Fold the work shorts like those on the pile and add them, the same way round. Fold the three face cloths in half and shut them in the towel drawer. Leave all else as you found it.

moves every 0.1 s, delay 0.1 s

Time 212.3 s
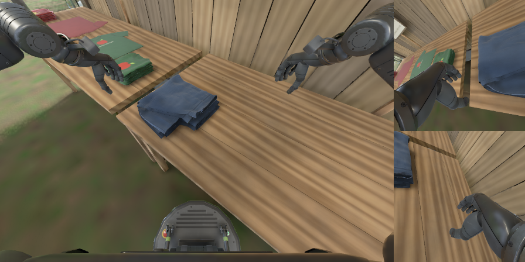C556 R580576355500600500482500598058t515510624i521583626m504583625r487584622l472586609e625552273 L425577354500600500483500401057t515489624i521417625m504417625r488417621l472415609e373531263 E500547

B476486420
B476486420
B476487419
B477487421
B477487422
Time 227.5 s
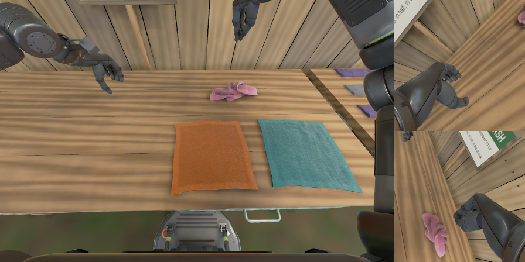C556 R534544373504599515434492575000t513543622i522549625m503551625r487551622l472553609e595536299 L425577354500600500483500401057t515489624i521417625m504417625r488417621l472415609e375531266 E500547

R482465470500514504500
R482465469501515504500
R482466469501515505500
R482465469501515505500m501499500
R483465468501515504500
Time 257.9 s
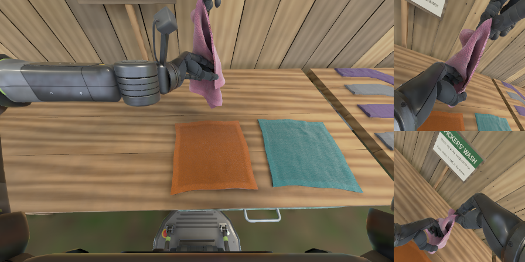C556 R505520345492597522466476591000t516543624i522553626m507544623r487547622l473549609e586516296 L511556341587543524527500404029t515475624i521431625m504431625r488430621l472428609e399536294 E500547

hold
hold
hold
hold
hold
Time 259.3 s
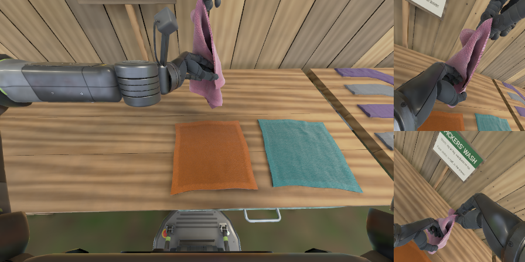C556 R505520345492597522466476591000t516543624i522553626m507544623r487547622l473549609e586516296 L511557341587543526528500404027t515474624i521432625m504432625r488432621l472430609e399536294 E500547

L503501497500490500500t500497500i500503500m500503500r500502500l500502500e514517512
L504502497500490500500t500491498i500505499r500502500l500502500e518518513
L504502497501490500500t501486495i500508498m500505499r500503500l500503500e520519513
L504502497500489500500t502482493i500510497m500505498r500504500l500504500e521519513
L504501497500489500500t501491497i500506499m500504499r500504500e523519512
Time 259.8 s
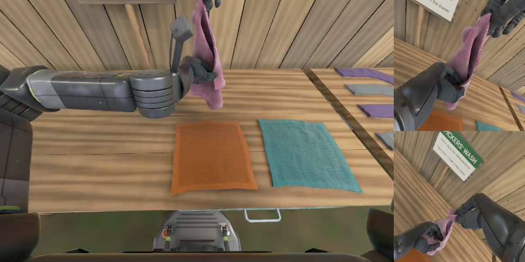C556 R505520345492597522466476591000t516543624i522553626m507544623r487547622l473549609e586516296 L513558341581542540544500410004t516458620i521441623m504437624r488438622l472436609e406544300 E500547

L504501498500489500500t500500501i500502500m500501500l501503500e524519511
L504502498501489500500t500503502i500500501m500499501r500502500e525520511
L504502498500490500500t499504502r500502500l500503500e524516509
L504502498500491500500t499505502r500502500e521512507
L503501498500493499500t499504502m500500501r500502500l500502500
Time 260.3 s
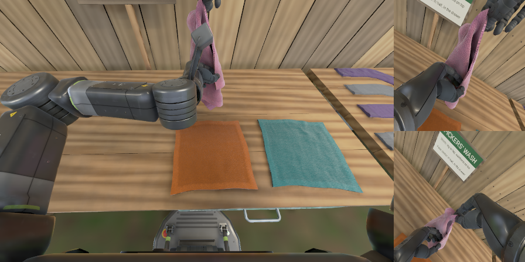C556 R505520345492597522466476591000t516543624i522553626m507544623r487547622l473549609e586516296 L514559341573543554559500419005t516460622i521441624m504439624r488442622l472440609e418553305 E500547

L502501498500495499500t500504501i500499500
L501500498500497500500r500501500
L500499499r500501500l500501500
Lt500501501
Lt500501501i500500501
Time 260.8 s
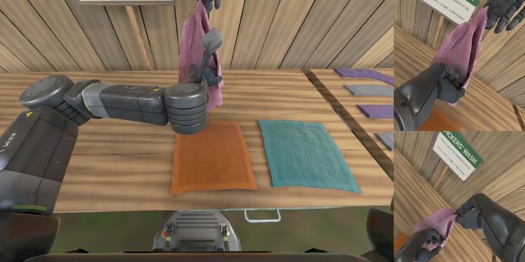C556 R505521345492597522466476591000t516543624i522553626m507544623r487547622l473549609e586516296 L515560341570542558564500423010t515465623i521440625m504439625r488444622l472442609e423555307 E500547

hold
hold
Lm500501500r500501500l500501500
hold
hold
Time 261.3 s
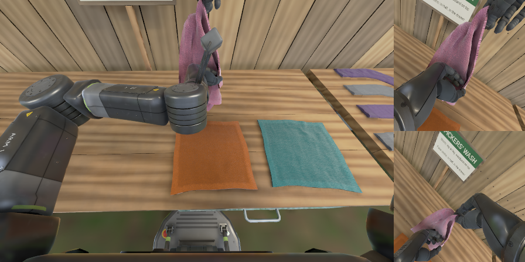C556 R505521345492597522466476591000t516543624i522553626m507544623r487547622l473549609e586516296 L515560341570542558564500423011t515466624i521440625m504439625r488445622l472443609e423555307 E500547

Li500501500r500501500
hold
hold
Lt500499500m500501500l500501500
hold
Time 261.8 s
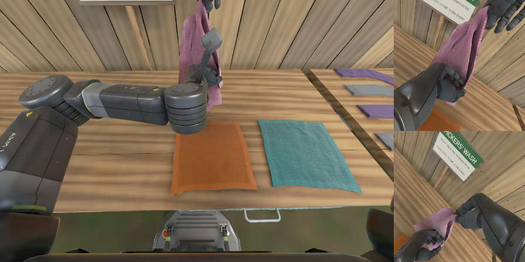C556 R505521345492597522466476591000t516543624i522553626m507544623r487547622l473549609e586516296 L515560341570542558564500423010t515466624i521441625m504440625r488446622l472444609e423555307 E500547

hold
Lr500501500
hold
hold
Li500501500
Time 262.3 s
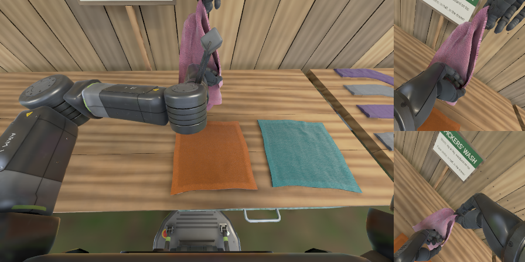C556 R505521345492597522466476591000t516543624i522553626m507544623r487547622l473549609e586516296 L515560341570542558564500423009t515465624i521441625m504441625r488447622l472444609e423555307 E500547

hold
Lt500501500i500499500m500499500r500498500l500499500
L501499498t500507500i500493500m500493500r499490501l499491501
L502499497t500514500i500485500m500486500r500485500l499486501
L503499497t500516500i500484500m500485500r500484500l500483500
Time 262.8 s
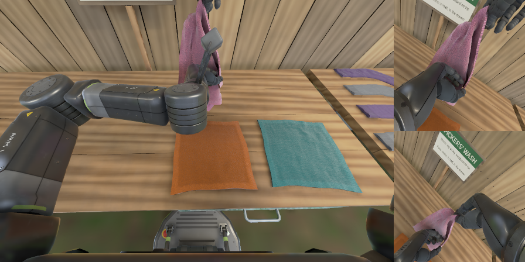C556 R505521345492597522466476591000t516543624i522553626m507544623r487547622l473549609e586516296 L515560340570542558564500423016t515468624i521438625m504437625r487441622l472439610e423555307 E500547

L503499497
L503499497r500490500l501490499
L503499496r500494500
L502500496
L502500497
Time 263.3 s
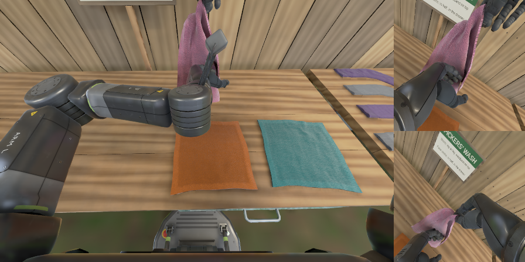C556 R505521345492597522466476591000t516543624i522553626m507544623r487547622l473549609e586516296 L516560339570542558564500423043t515482624i521424625m504424625r487424622l472422609e425555308 E500547

L502499497
L502499497
hold
hold
hold
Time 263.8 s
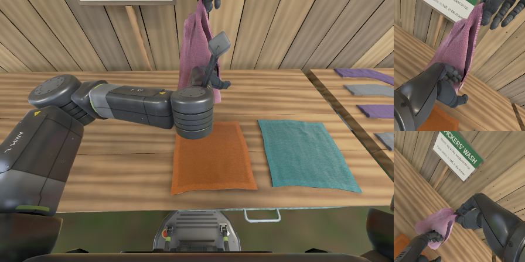C556 R505521345492597522466476591000t516543624i522553626m507544623r487547622l473549609e586516296 L517560338570542558564500423044t515483624i521424625m504424625r487423622l472421609e427555308 E500547

hold
hold
hold
hold
hold
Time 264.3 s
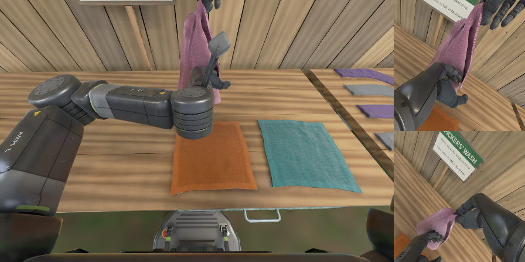C556 R505521345492597522466476591000t516543624i522553626m507544623r487547622l473549609e586516296 L517560338570542558564500423044t515483624i521424625m504424625r487423622l472421609e427555308 E500547

hold
hold
hold
hold
hold
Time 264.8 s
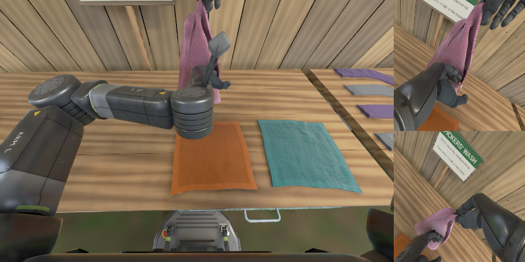C556 R505521345492597522466476591000t516543624i522553626m507544623r487547622l473549609e586516296 L517560338570542558564500423044t515483624i521424625m504424625r487423622l472421609e427555308 E500547

hold
hold
hold
hold
hold
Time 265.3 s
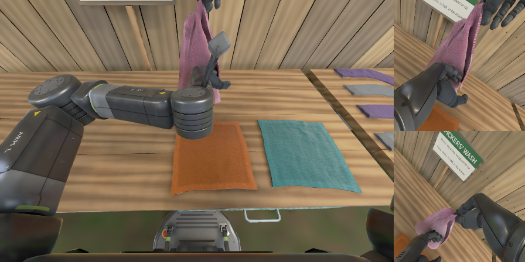C556 R505521345492597522466476591000t516543624i522553626m507544623r487547622l473549609e586516296 L517560338570542558564500423044t515483624i521424625m504424625r487423622l472421609e427555308 E500547

hold
R499499497 L501499500t500503500i500497500m500497500r500497500l500497500
R497499496 L501499501t500506500i500494500m500493500r500494500l501496500
R496498494 L501499502i500494500m500494500l501496500
R495498493 L501500503l500496500
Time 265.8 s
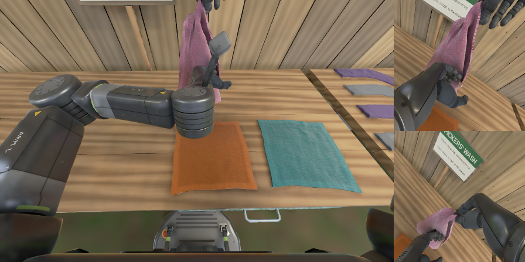C556 R504521344492597522466476591000t516543624i522553626m507544623r487547622l473549609e586516296 L518561339570542558564500423051t515486624i521420625m504420625r487419622l473418609e427555308 E500547

R494498492 L501500504
R494499492 L501500504
R494499492 L501500504
R494499492 L502500503
R495499492 L502500503
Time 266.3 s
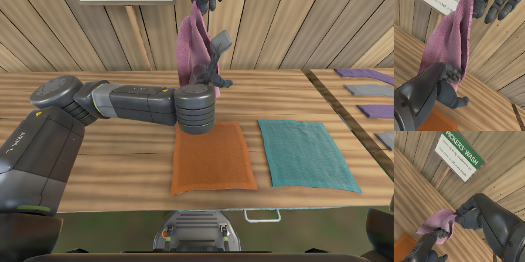C556 R502521341492597522466476591000t516543624i522553626m507544623r487547622l473549609e584515296 L518561341570542558564500423056t515488624i521418625m504418625r487418622l472415609e427556308 E500547

R496499493 L501500502
R496498494 L500500502
R497498495 L500499501
L500499501
hold
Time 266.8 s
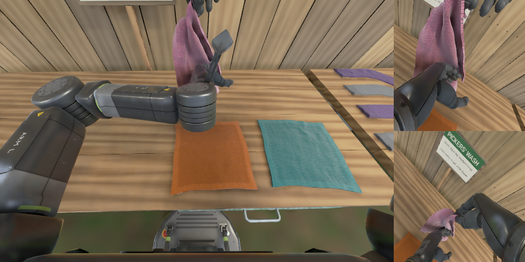C556 R500521338492597522466476591000t516543624i522553626m507544623r487547622l473549609e583514296 L519561343570542558564500423056t515488624i521418625m504418625r487418622l472415609e427556308 E500547

R500499499
hold
hold
hold
hold
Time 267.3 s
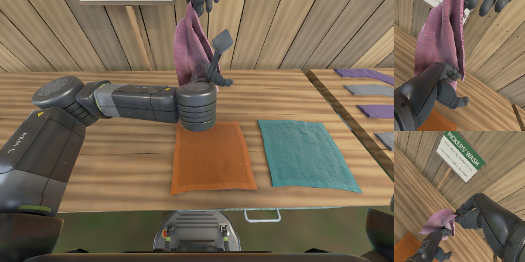C556 R500521338492597522466476591000t516543624i522553626m507544623r487547622l473549609e583514296 L519561343570542558564500423056t515488624i521418625m504418625r487418622l472415609e427556308 E500547

R498499499e500497498
Le500497500
hold
hold
hold
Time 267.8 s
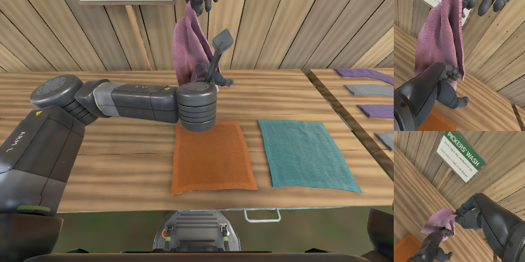C556 R499521338492597522466476591000t516543624i522553626m507544623r487547622l473549609e583513296 L519561343570542558564500423056t515488624i521418625m504418625r487418622l472415609e427555308 E500547

hold
hold
hold
hold
hold
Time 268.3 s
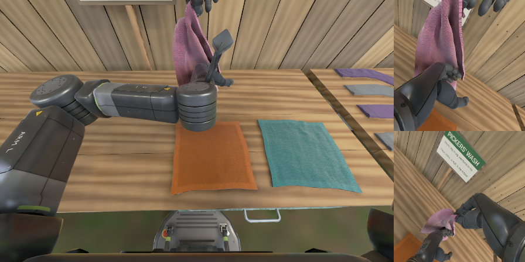C556 R499521338492597522466476591000t516543624i522553626m507544623r487547622l473549609e583513296 L519561343570542558564500423056t515488624i521418625m504418625r487418622l472415609e427555308 E500547

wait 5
R502498501500502500500 L497498497500501500500t500494500i500504500m500504500r500505500l500505500
R505497503500504500500 L494498496500502500500i500505500m500505500
R508496506501507500500 L490497495500504501500i500505500r500505500l500505500
R510496508501509500500 L488497495500505501500t500496500i500505500m500505500r500505500l500505500
R511496509500509500500 L486496495500505501500t500496500i500505500m500505500l500505500
R511496509500509500500 L487497494500505500500i500503500m500501500r500505500l500505500
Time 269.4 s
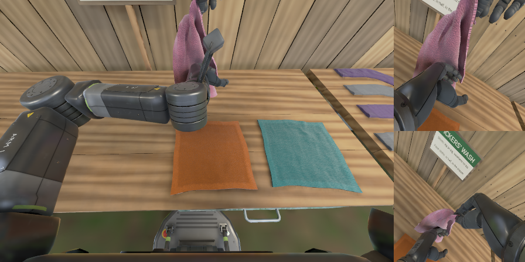C556 R502520341494597523474476593000t516543624i522553626m507544623r487547622l473549609e583512295 L516561341572543555561500421044t515482624i521423625m504423625r487423622l472421609e422555307 E500547

R512495510500509500500 L487497494500505501500t501485497i500508498m500503499r500505500l500505500
R512495510501509500500 L487496494499505501500t500498500i500502500m500501500r500502500l500502500e479496492
R511495509500509500500 L487496494499505501500t500502500i500499500r500498500l500498500e478495492
R511496508500510500500 L487496494500505501500
R511496509500510500500 L487497494500505501500
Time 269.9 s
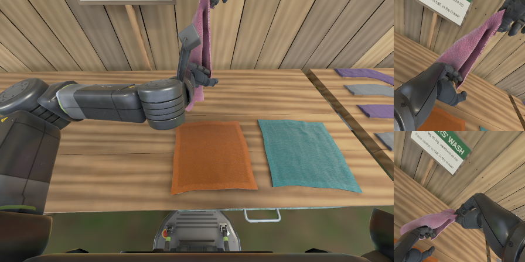C556 R508518346497597524489476596000t516544624i522553626m507544623r487547622l473549609e583511294 L510559339576544548554500416033t515476624i521429625m504427625r487428622l472426609e412554303 E500547

R511495509501509500500 L487496494500505501500
R511496509501509500500 L488497494499505500500
R511496509500509500500 L488497495499505500500
R512495509500509500500 L488497495500505501500
R512495509500509500500 L487496494500505501500
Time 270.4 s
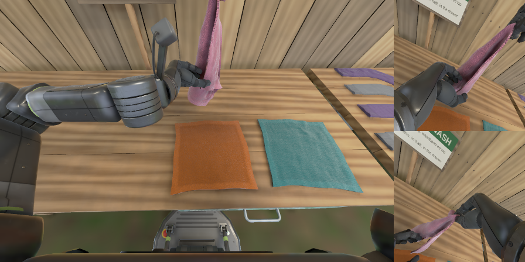C556 R515516352501597524506476597000t516544624i522553626m507544623r487547622l473549609e581509294 L503558336579546541546500411037t515479624i521427625m504427625r487426622l472424609e400554296 E500547

R511496508500509499500 L489496494500505501500
R510496507501508500500 L490497495500504501500e482495487
R508496506501506500500 L492497496500504501500e486496489
R506497504500505500500 L494497496e489499492
R503499502 L497499497e494501496
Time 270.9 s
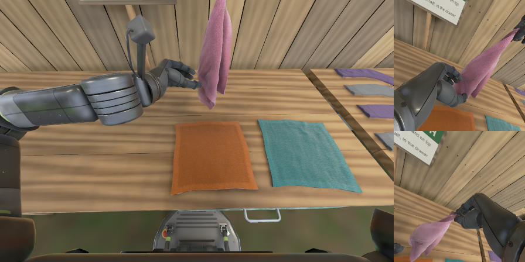C556 R520515356504597524518475595000t516544624i522553626m507544623r487547622l473549609e580508294 L498557334581547534539500408037t515479624i521427625m504427625r487426622l472424609e392553291 E500547

hold
R501499499
hold
hold
hold
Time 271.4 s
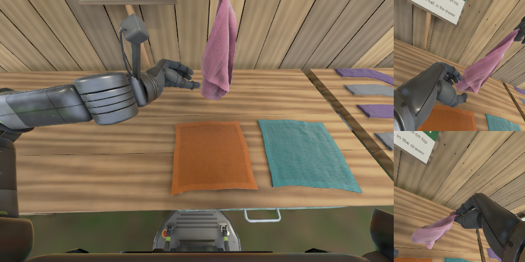C556 R520515357505597524520476595000t516544624i522553626m507544623r487547622l473549609e579508294 L497557333581547534539500408037t515479624i521427625m504427625r487426622l472424609e392553290 E500547

hold
hold
hold
hold
hold
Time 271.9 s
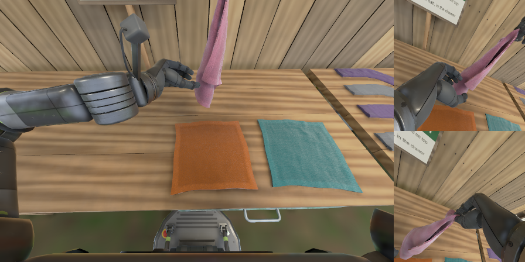C556 R520515357505597524519476595000t516544624i522553626m507544623r487547622l473549609e579508294 L497557333581547534539500408037t515479624i521427625m504427625r487426622l472424609e392553290 E500547

hold
hold
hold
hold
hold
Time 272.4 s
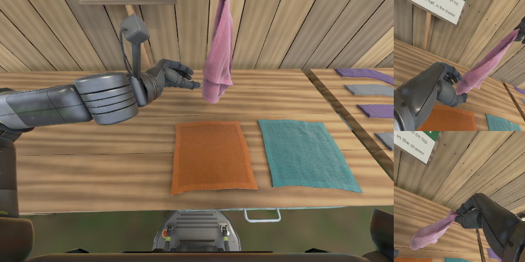C556 R520515357505597524519476595000t516544624i522553626m507544623r487547622l473549609e579508294 L497557333581547534539500408037t515479624i521427625m504427625r487426622l472424609e392553290 E500547

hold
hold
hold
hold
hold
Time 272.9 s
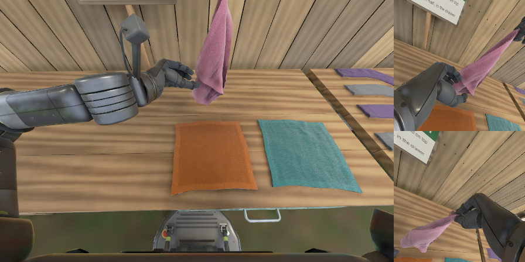C556 R520515357505597524519476595000t516544624i522553626m507544623r487547622l473549609e579508294 L497557333581547534539500408037t515479624i521427625m504427625r487426622l472424609e392553290 E500547

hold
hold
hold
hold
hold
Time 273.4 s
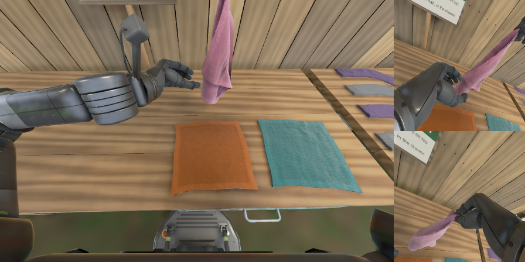C556 R520515357505597524519476595000t516544624i522553626m507544623r487547622l473549609e579508294 L497557333581547534539500408037t515479624i521427625m504427625r487426622l472424609e392553290 E500547

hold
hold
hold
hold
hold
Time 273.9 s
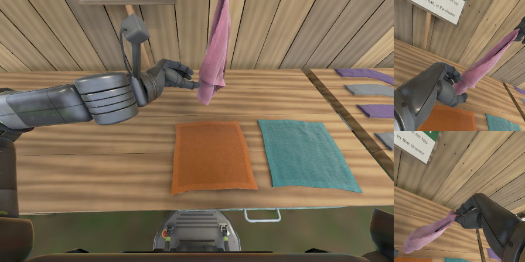C556 R520515357505597524519476595000t516544624i522553626m507544623r487547622l473549609e579508294 L497557333581547534539500408037t515479624i521427625m504427625r487426622l472424609e392553290 E500547

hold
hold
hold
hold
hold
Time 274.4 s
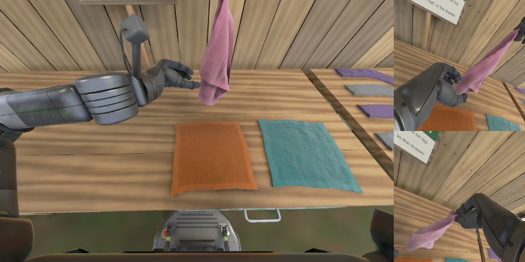C556 R520515357505597524519476595000t516544624i522553626m507544623r487547622l473549609e579508294 L497557333581547534539500408037t515479624i521427625m504427625r487426622l472424609e392553290 E500547

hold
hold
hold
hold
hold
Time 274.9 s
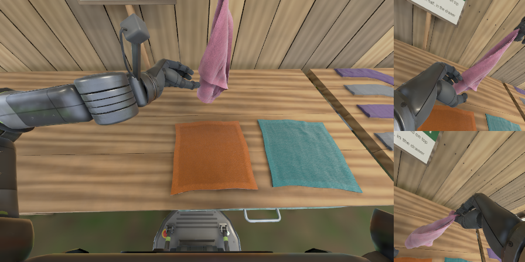C556 R520515357505597524519476595000t516544624i522553626m507544623r487547622l473549609e579508294 L497557333581547534539500408037t515479624i521427625m504427625r487426622l472424609e392553290 E500547

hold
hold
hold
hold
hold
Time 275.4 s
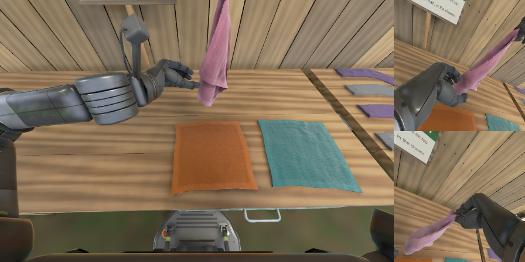C556 R520515357505597524519476595000t516544624i522553626m507544623r487547622l473549609e579508294 L497557333581547534539500408037t515479624i521427625m504427625r487426622l472424609e392553290 E500547

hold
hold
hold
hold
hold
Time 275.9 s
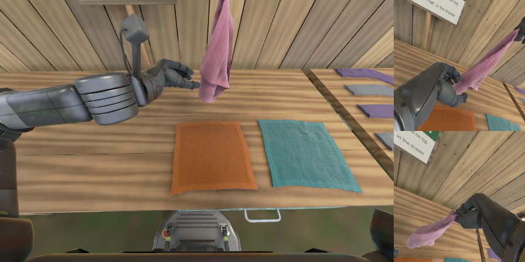C556 R520515357505597524519476595000t516544624i522553626m507544623r487547622l473549609e579508294 L497557333581547534539500408037t515479624i521427625m504427625r487426622l472424609e392553290 E500547

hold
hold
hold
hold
B500501500
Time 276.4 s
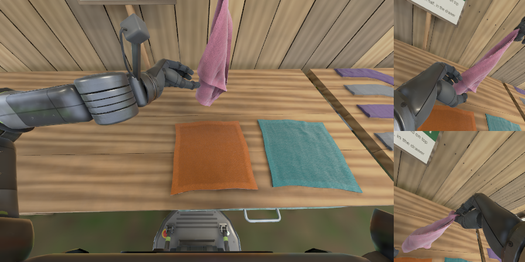C556 R520515357505597524519476595000t516544624i522553626m507544623r487547622l473549609e579508294 L497557333581547534539500408037t515479624i521427625m504427625r487426622l472424609e392553290 E500547

B500507500
B500517500
B500528500
B500539500
B499548500
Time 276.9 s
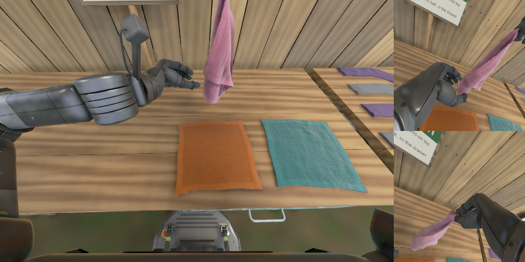C556 R520515357505597524519476595000t516544624i522553626m507544623r487547622l473549609e575508294 L497557333581547534539500408037t515479624i521427625m504427625r487426622l472424609e388553290 E500547

B499555500
B500558501
L501499499500501500500 B500561501
L501499500 B499562500
B499560500
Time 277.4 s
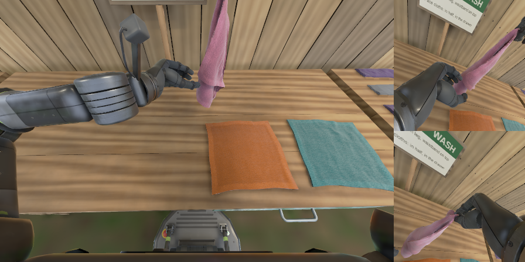C556 R520515357505597524519476595000t516544624i522553626m507544623r487547622l473549609e579508294 L497557333582547534538500408037t515479624i521427625m504427625r487426622l472424609e392553290 E500547

B500555500
B500549500
B500541500
B500532500
B500520500
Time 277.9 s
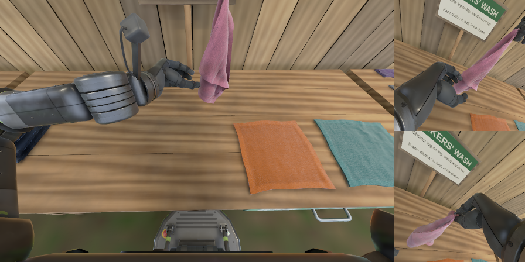C556 R521515357505597524519476595000t516544624i522553626m507544623r487547622l473549609e581508294 L498557333582547533538500407037t515479624i521427625m504427625r487426622l472424609e393553290 E500547

B500509500
hold
hold
hold
hold
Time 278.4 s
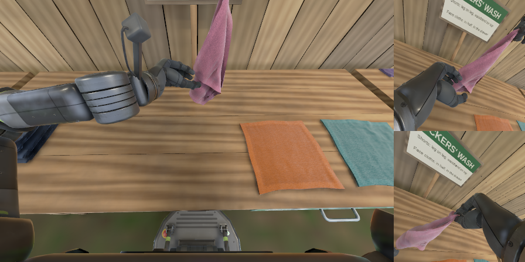C556 R521515357505597524520476595000t516544624i522553626m507544623r487547622l473549609e579508294 L497557333582547534538500407037t515479624i521427625m504427625r487426622l472424609e391553290 E500547

hold
hold
hold
hold
hold
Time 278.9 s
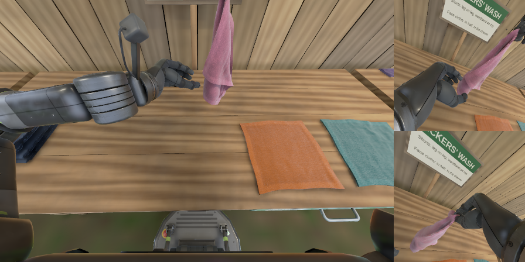C556 R520515357505597524519476595000t516544624i522553626m507544623r487547622l473549609e580508294 L497557333582547534538500407037t515479624i521427625m504427625r487426622l472424609e392553290 E500547

hold
hold
hold
hold
hold
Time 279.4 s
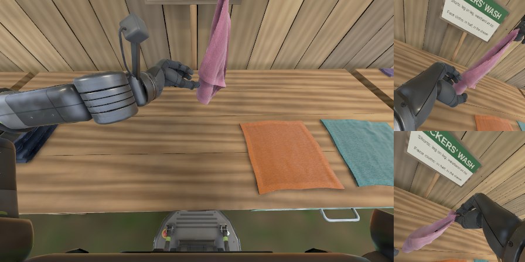C556 R520515357505597524519476595000t516544624i522553626m507544623r487547622l473549609e579508294 L497557333582547534538500407037t515479624i521427625m504427625r487426622l472424609e392553290 E500547

hold
hold
hold
R503503497 L495500499500501500500
R506508494 L489500500500502501500
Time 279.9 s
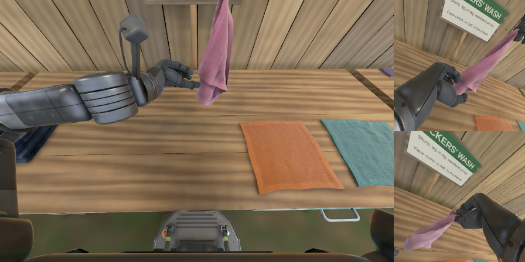C556 R520515357505597524519476595000t516544624i522553626m507544623r487547622l473549609e579508294 L497557333582547534538500407037t515479624i521427625m504427625r487426622l472424609e392553290 E500547

R508514492 L483501500500503501500
R508517491 L480502500500504501500
R507519491 L478503501499504502500
R505520492 L477504501499504502500
R500520492 L478505501500504502500
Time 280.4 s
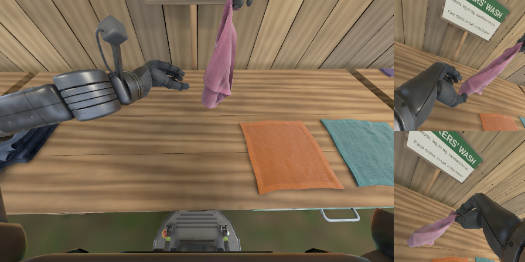C556 R523522354505597524519475595000t516544624i522553626m507544623r487547622l473549609e585512294 L489558334582549529533500406037t515479624i521427625m504427625r487426622l472424609e383554281 E500547

R496521493 L478506501500504502500
R490519494 L478505501500504502500
R487517495 L478506501499505501500e483496473
R484516496 L479507501499505501500
R484515496e489501505 L479507502500504502500
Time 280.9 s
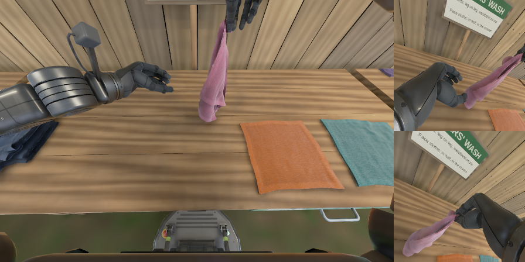C556 R520532351505597524519476595000t516544624i522553626m507544623r487547622l473549609e586516296 L478562334583551522526500403037t515479624i521427625m504427625r487426622l472424609e374554269 E500547

R483514496 L480507501500504502500
R483513496 L480508501500504502500
R483513496 L480509501500505502500
R483514496 L481510501500505503500
R484514497 L481511502499504503500
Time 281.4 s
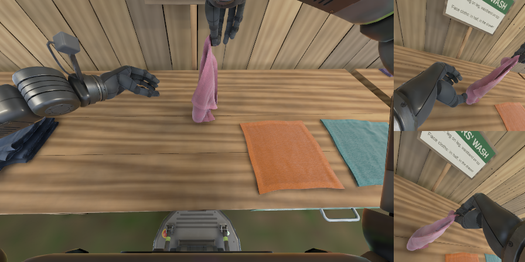C556 R511540350505597524519476595000t516544624i522553626m507544623r487547622l473549609e580517299 L467566335583554516518501402037t515479624i521427625m504427625r487426622l472424609e369553258 E500547

R484513497 L482511502499504503500
R483513497 L482512502500504502500
R482513497 L483513501500504502500
R482512497e484501504 L484514501500504502500
R482512497e484495501 L484513501500505503500
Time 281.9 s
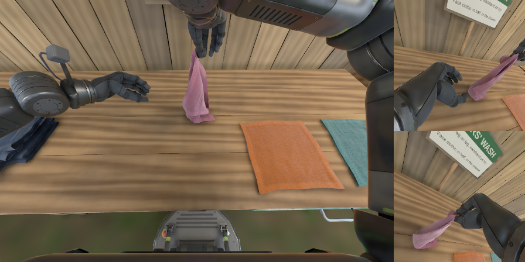C556 R501548348505597524519476595000t516544624i522553626m507544623r487547622l473549609e572520303 L457574336581557509510500401037t515479624i521427625m504427625r487426622l472424609e366554250 E500547

R481511497e482491499 L484514501500505503500
R481510497e481494500 L485515501500504502500
R483509498 L486514501500503502500
R484508498 L488513501500503502500
R488506498 L491510501500503502500
